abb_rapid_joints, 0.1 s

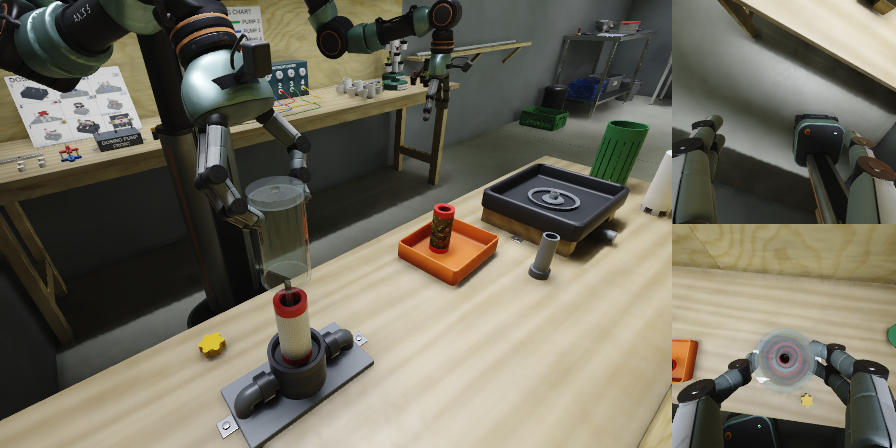R joints 12 37 97 29 -80 107, 574 -452 288, 46 -11 -88, -23 -97 0, 51, tips 0 -34 145, 12 34 147, -12 34 147. L joints 20 15 85 14 -105 89, 517 333 204, 0 0 -100, 0 -100 0, 126, tips 0 75 145, 12 -74 147, -12 -74 147. Torso joints 900. Base. Camera 795 -697 455, -44 73 -52, 86 50 -3
T_ROB_R: MoveAbsJ [12.1,36.7,96.6,29.5,-80.1,106.8], vmax, fine, tool0;
T_ROB_R: g_MoveTo 50.8;
T_ROB_R: Set_thumb [0.0,-34.1,145.3];
T_ROB_R: Set_index [11.5,33.9,146.5];
T_ROB_R: Set_middle [-11.5,33.7,146.6];
T_ROB_L: MoveAbsJ [19.6,14.8,85.1,14.4,-104.8,88.7], vmax, fine, tool0;
T_ROB_L: g_MoveTo 126.1;
T_ROB_L: Set_thumb [0.0,75.1,145.4];
T_ROB_L: Set_index [11.5,-74.1,146.5];
T_ROB_L: Set_middle [-11.5,-74.1,146.5];
Set_torso [900.1];
Set_base [0.0,0.0,0.0];

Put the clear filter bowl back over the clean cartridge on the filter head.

T_ROB_R: MoveAbsJ [10.4,32.8,90.4,26.1,-72.9,103.8], vmax, fine, tool0;
T_ROB_R: g_MoveTo 36.2;
T_ROB_R: Set_thumb [0.0,-13.5,140.3];
T_ROB_R: Set_index [11.5,18.6,143.5];
T_ROB_R: Set_middle [-11.5,16.9,143.4];
T_ROB_L: MoveAbsJ [19.5,14.8,85.2,14.5,-104.8,88.7], vmax, fine, tool0;
Set_base [0.1,-0.3,0.0];
